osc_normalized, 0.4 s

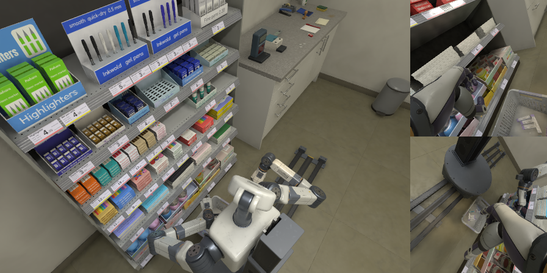R 231 -417 568, 19 -23 -95, -22 94 -28, 72, tips 15 -12 123, 16 105 124, 6 44 74, -10 40 67, -22 39 60. L 381 -107 451, 26 -28 -92, -79 49 -37, 18, tips 17 -24 106, 17 -70 108, 6 -44 75, -10 -40 66, -21 -39 60. Base. Camera -150 353 1965, 50 -42 -75, -67 -74 -3

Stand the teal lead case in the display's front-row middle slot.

[-0.001, -0.001, -0.218, 0.000, 0.000, 0.000, -0.50, 0.000, 0.000, 0.000, 0.000, 0.000, 0.000, 0.000, 0.000, 0.000, 0.000, 0.000, 0.000, 0.000, 0.000, 0.000, -0.002, 0.000, -0.219, 0.000, 0.000, 0.000, 0.62, 0.000, 0.000, 0.000, 0.000, 0.000, 0.000, 0.000, 0.000, 0.000, 0.000, 0.000, 0.000, 0.000, 0.000, 0.000, 0.000, 0.000, 0.000]
